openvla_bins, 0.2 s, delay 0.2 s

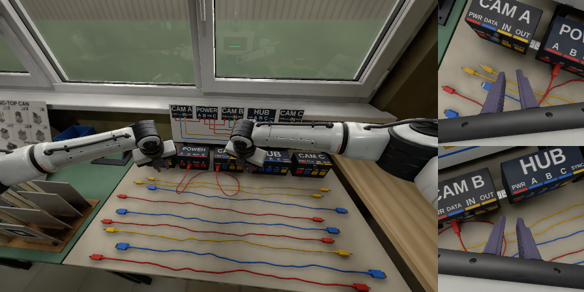R 118 92 605, 21 48 85, 85 35 -40, 23. L -238 92 620, -16 47 87, 91 -28 32, 23. Base. Camera 561, 0 -76 -65

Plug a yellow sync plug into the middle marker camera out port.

163 132 125 128 150 147 45 123 130 130 128 108 111 45 128 128 128
